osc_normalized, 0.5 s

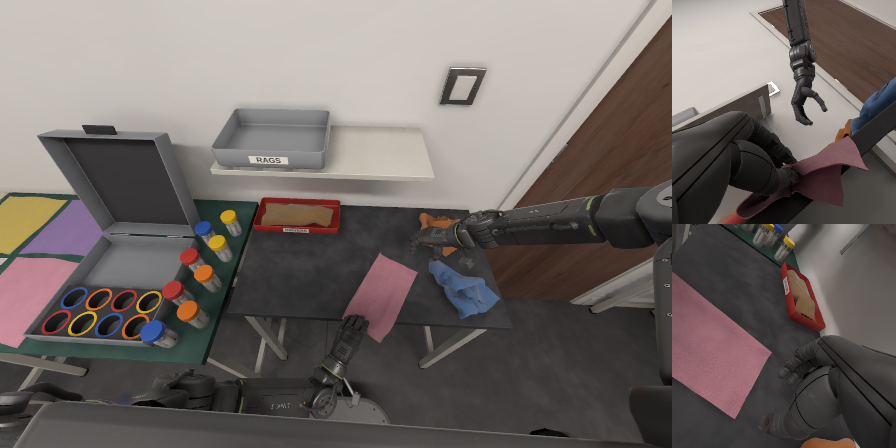R 523 -223 98, 0 0 -100, 51 86 0, 40, tips 13 13 105, 17 66 105, 3 66 105, -11 66 102, -23 68 92. L 346 -60 12, 77 -43 -47, -41 23 -88, 0, tips 12 -34 104, 18 -45 105, 3 -45 105, -11 -44 102, -24 -46 92. Base. Camera 130 3 708, 63 4 -78, 6 -100 0

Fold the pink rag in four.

[0.002, 0.001, -0.001, 0.000, 0.000, 0.000, 0.00, 0.000, 0.000, 0.000, 0.000, 0.000, 0.000, 0.000, 0.000, 0.000, 0.000, 0.000, 0.000, 0.000, 0.000, 0.000, -0.104, 0.058, -0.055, 0.000, 0.000, 0.000, 0.62, -0.005, 0.067, 0.002, -0.003, -0.074, -0.001, 0.004, -0.071, 0.002, 0.000, -0.068, -0.001, -0.002, -0.079, 0.000, 0.000, 0.000, 0.000]
